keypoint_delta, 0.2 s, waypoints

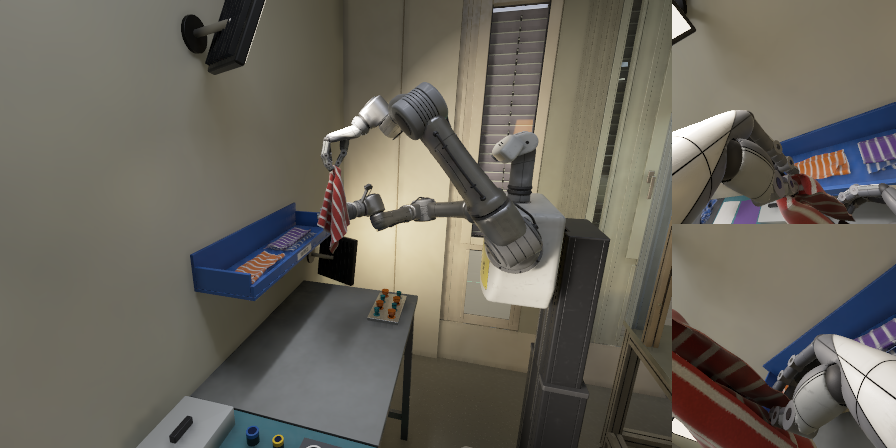R -32 340 1263, -35 13 -93, -94 0 35, 16, tips 16 34 134, 25 66 136, 6 66 136, -11 67 131. L -17 158 1251, -21 98 -2, 97 21 10, 0, tips 16 -38 136, 26 -52 135, 6 -54 137, -11 -51 131. Base. Camera 831, 0 28 96, 100 1 0

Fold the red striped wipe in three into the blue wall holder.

R502499498492502502508502496t501504500i500494499m500494499r500495500 L500500500t503473490i496513495m500509495r500500500 B500500500
